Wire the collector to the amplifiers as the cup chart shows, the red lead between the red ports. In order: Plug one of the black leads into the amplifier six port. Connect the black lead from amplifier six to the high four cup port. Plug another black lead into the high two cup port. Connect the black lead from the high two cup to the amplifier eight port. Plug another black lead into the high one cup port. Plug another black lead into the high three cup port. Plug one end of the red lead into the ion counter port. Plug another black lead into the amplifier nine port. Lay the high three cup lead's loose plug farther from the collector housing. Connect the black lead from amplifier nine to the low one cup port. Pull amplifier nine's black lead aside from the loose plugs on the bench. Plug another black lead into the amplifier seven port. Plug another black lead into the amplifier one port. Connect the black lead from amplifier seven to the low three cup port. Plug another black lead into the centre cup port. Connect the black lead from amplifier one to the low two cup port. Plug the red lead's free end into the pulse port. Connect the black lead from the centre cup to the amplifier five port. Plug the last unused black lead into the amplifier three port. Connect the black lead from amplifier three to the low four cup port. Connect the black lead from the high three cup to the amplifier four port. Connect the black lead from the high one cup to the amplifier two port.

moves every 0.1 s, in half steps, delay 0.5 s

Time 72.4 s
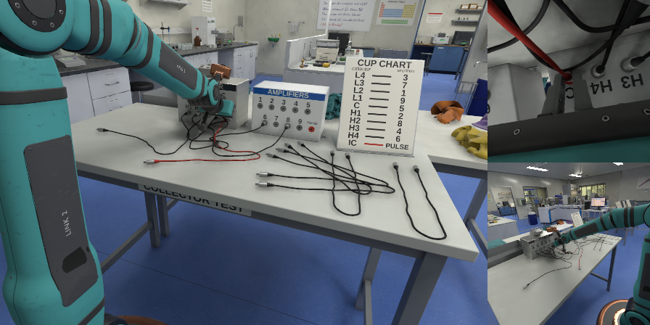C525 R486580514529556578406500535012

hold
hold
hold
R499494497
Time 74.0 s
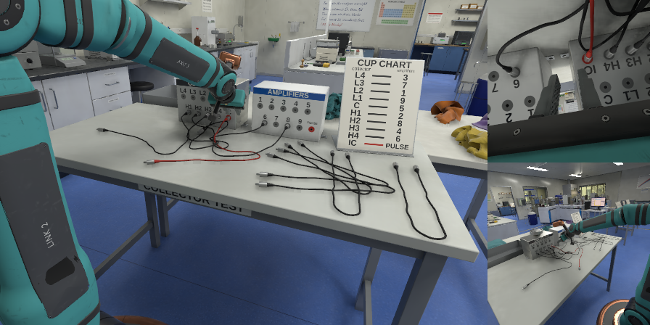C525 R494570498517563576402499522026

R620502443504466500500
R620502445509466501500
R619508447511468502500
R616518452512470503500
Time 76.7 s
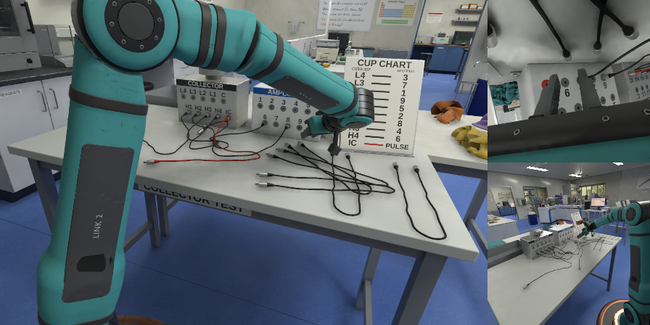C525 R552580473472559576406500466026

hold
hold
R498498499
R498498499500500500473
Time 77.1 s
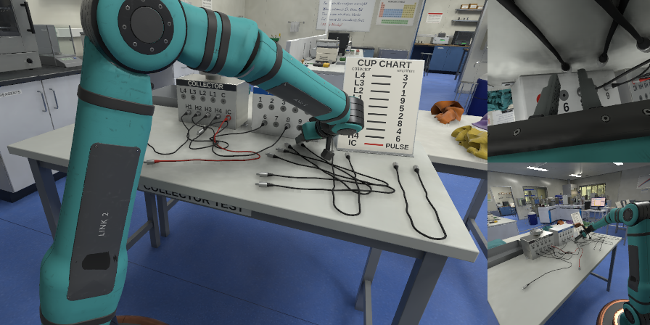C525 R550587478472559576406500465026

hold
hold
hold
hold
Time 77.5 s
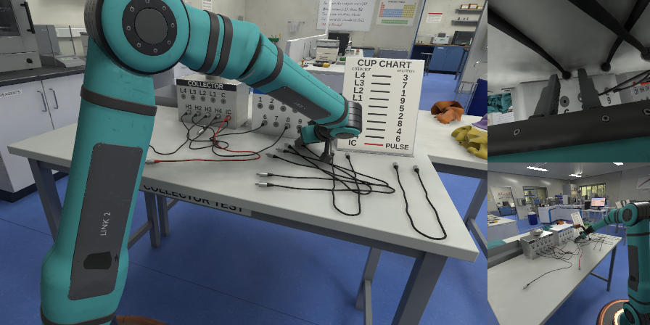C525 R550589478472559576406500465026

hold
hold
R498484499500506500500
R497472498500512500500
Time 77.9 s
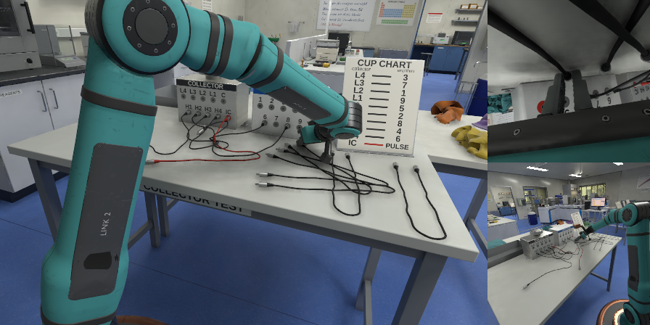C525 R550589479472559576406500465012

R494462499500528500500
R494460499500544500500
R491462499500554500500
R490464501498560499500
R489470510499562497500
R489478519499560497500
R490488524499556497500
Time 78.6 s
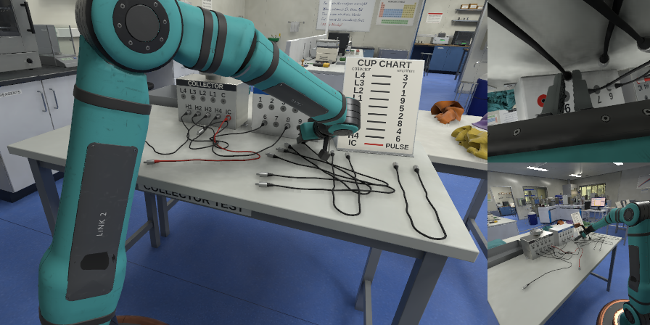C525 R549586478477559578404500471012

R494494526500548500500
R496498523501532498500
R497500517
R498500511
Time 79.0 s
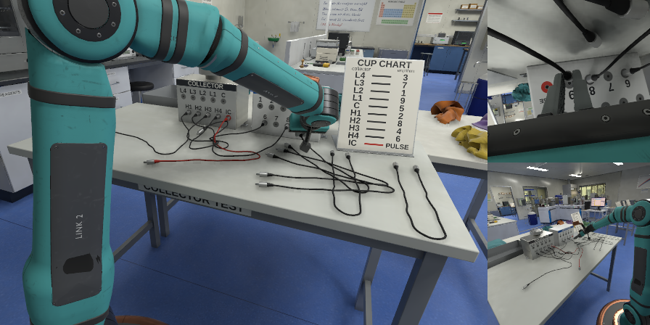C525 R548581479503559580400499505012

hold
hold
hold
hold
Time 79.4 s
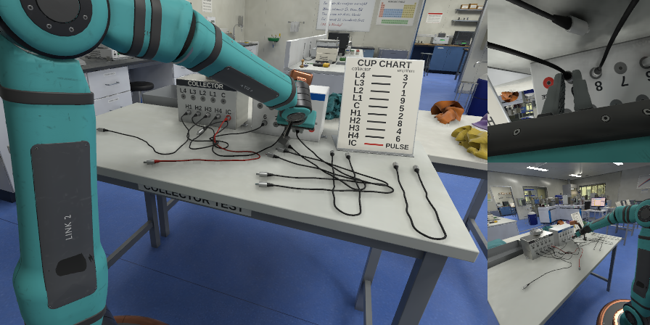C525 R547579484526560576406499533012

hold
hold
hold
hold
hold
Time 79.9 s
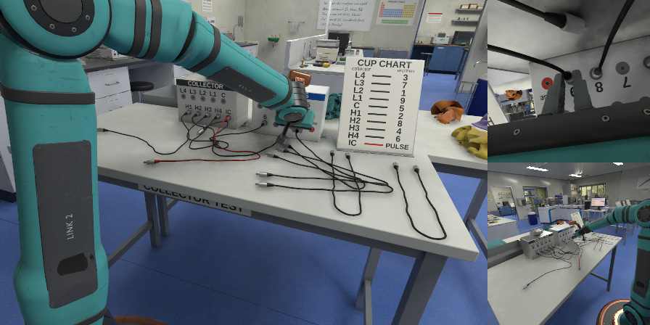C525 R547580485528559576406500535012

R500496504
R502496513
R505496519
R506498522
R507496520
R505496519
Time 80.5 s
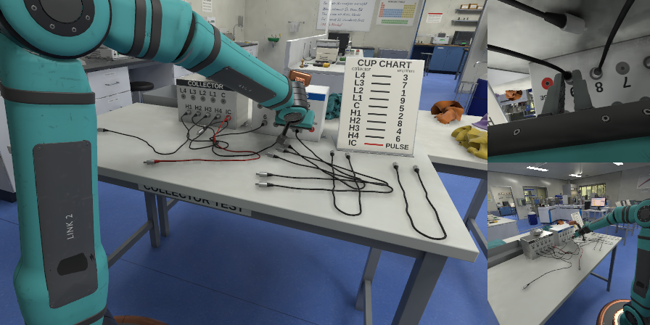C525 R547580485528559576406500535012

R504496516
R504496516
hold
hold
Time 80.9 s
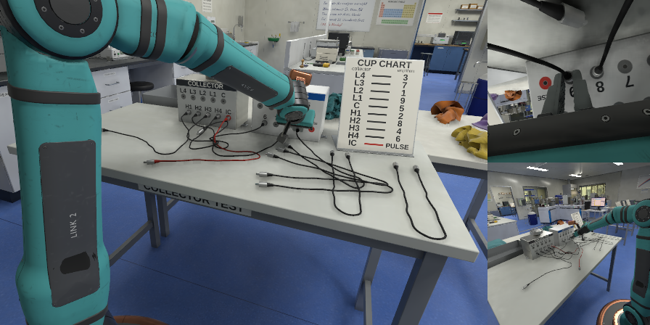C525 R548580488528559575406500535012

R499496502
R498496499
R497496498500500500500
hold
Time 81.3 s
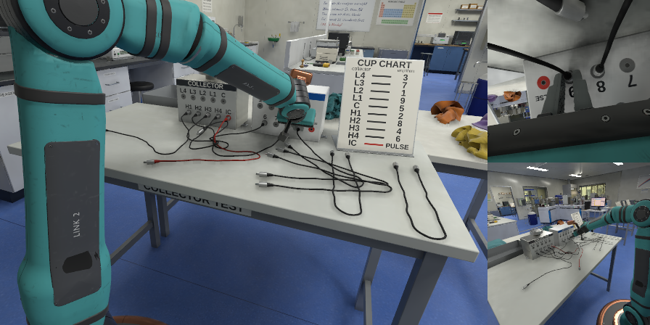C525 R549580490528560575406500535012

hold
hold
hold
R497498498501500498510
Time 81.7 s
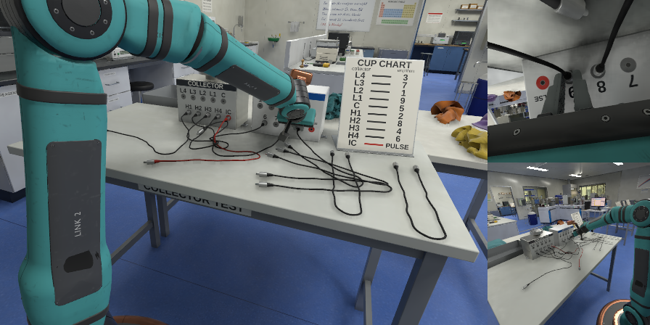C525 R549580490528560575406500535012

hold
hold
R498496499500500500500
R495492497
R491484492499500502500
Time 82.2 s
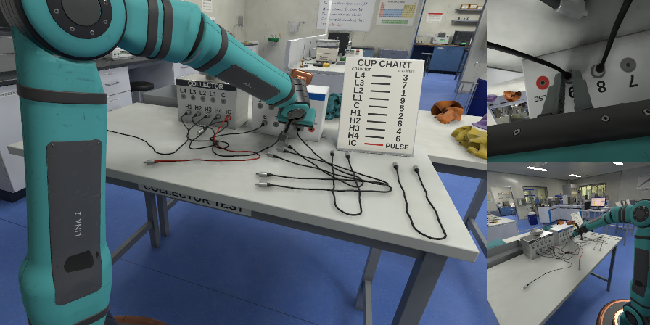C525 R549580490528560575406500535020

R470468487497502501500
R440450483496506502500
R411438482494510503504
R394436487494512503500
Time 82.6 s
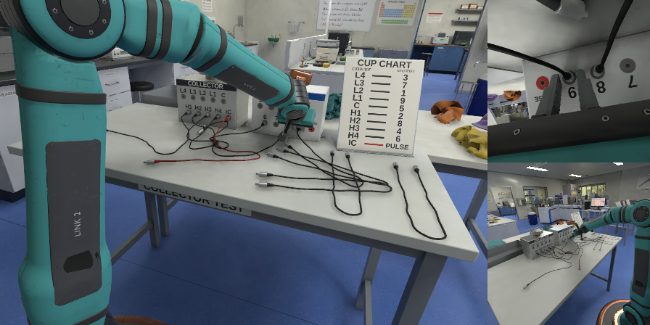C525 R549580490528560575406500535022

R387438491492514502500
R382444496492516502500
R378452498494518503500
R378464498495518504500
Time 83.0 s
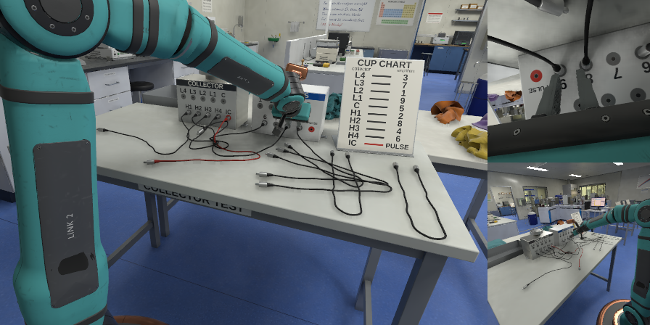C525 R543575488529561574407499537022

R379482501496518502500
R377502504496516502500
R375520508499516502500
R376530510500518500500
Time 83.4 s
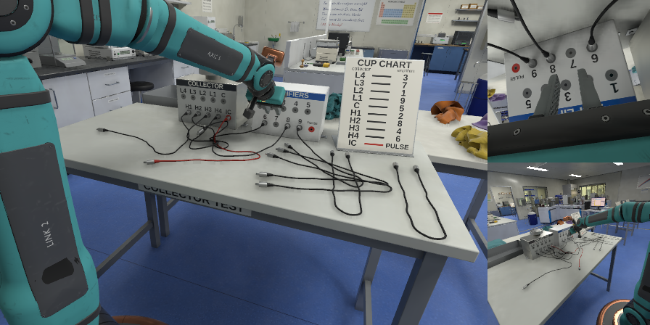C525 R523565487534565568411500545026

R377532511503518499500
R376532513503516499500
R376534513503516499500
R378538514504514498500
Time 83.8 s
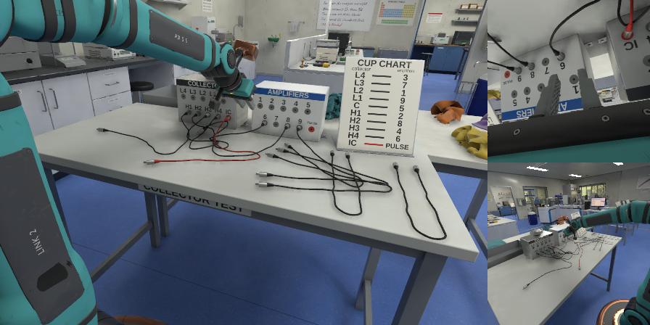C525 R502562488540567562416500554026

R391542515504514498500
R413544514504510498500
R440538511
R467530509500504500500
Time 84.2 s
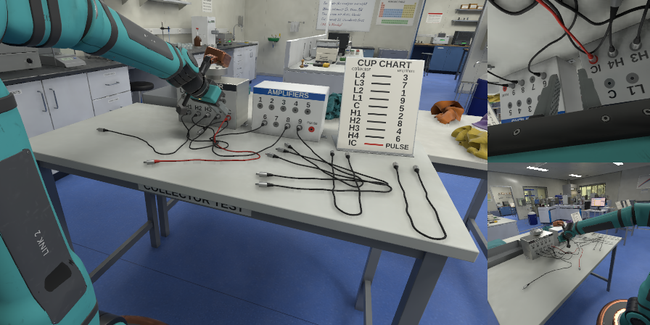C525 R478569491548566558423500564026

R486518504
R497508501
hold
hold
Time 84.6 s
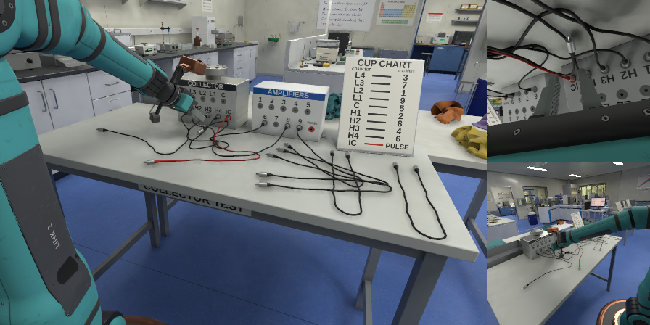C525 R463576493553564556427500569026

hold
hold
hold
R501498498
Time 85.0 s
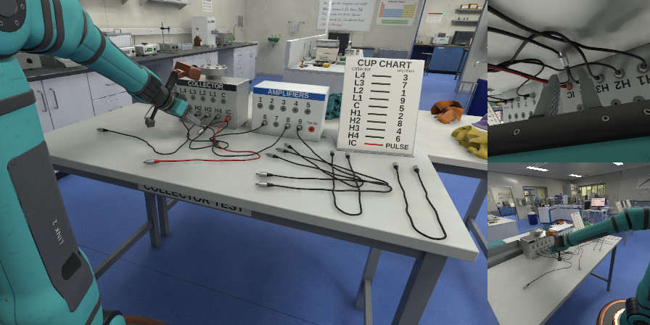C525 R460579494553564555428500570026

hold
R502500497
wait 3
R510506506502500501494
R519514511
R525524517
R523528516500502500500
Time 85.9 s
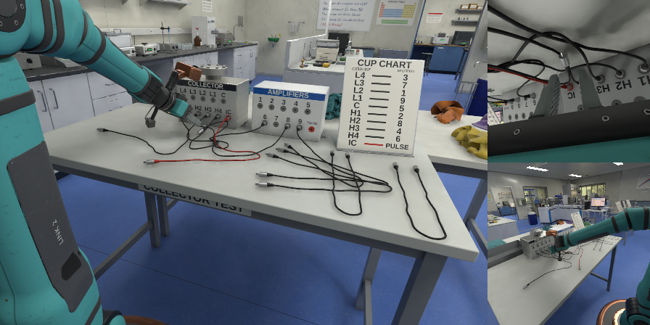C525 R460580494553565555428500569026

R515526514
R509520508
R503512502
R501506498
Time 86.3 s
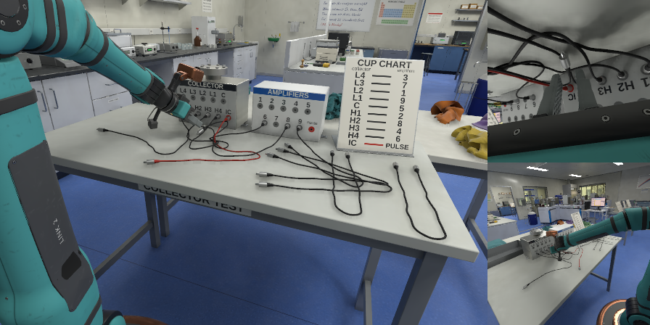C525 R462581495553564555428500569020

hold
hold
hold
R501498498500500500479
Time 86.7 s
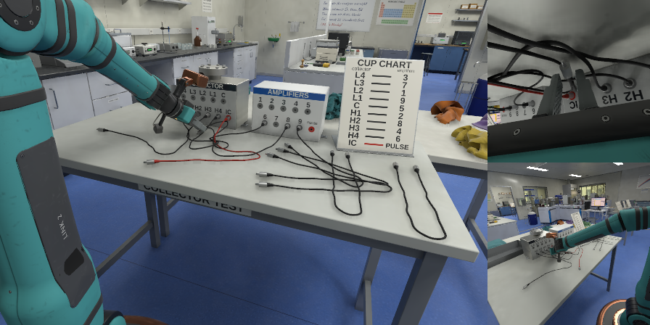C525 R465586498553564555429500570020

hold
hold
hold
hold
hold
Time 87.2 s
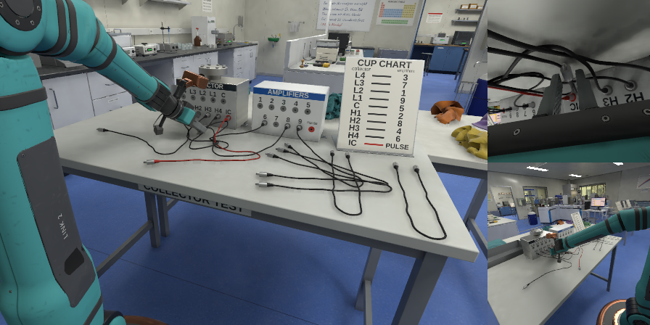C525 R465587498553564555429500570020

R493482491500502500500
R485464482499504502500
R467448462494510506500
R452446444491518511500
R433456424487524513500
R419470413485530517500
R407482406483534520500
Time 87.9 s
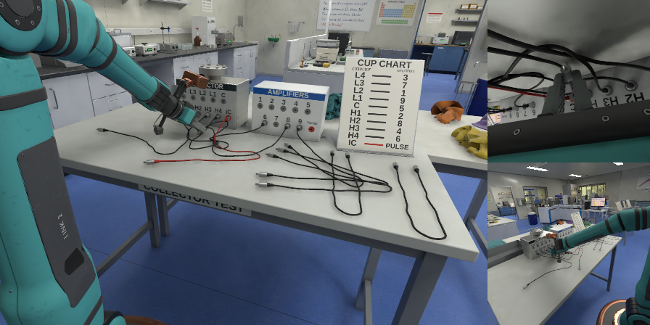C525 R465586498554565554429500570012

R402492406484536523500
R399496408483536525500
R397500411485536526500
R397512414488534525500
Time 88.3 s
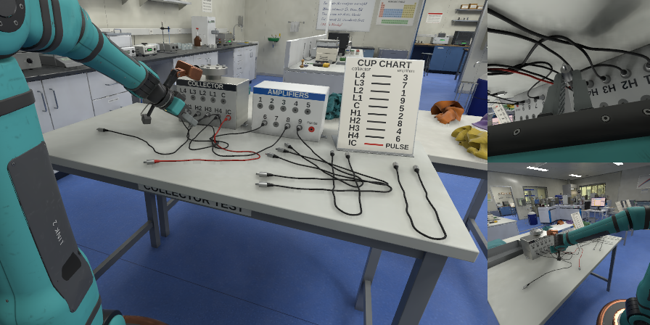C525 R457578489555569547435499576012

R400528418489532523500
R410540424490530522500
R421548433492526518500
R437544445494520515500
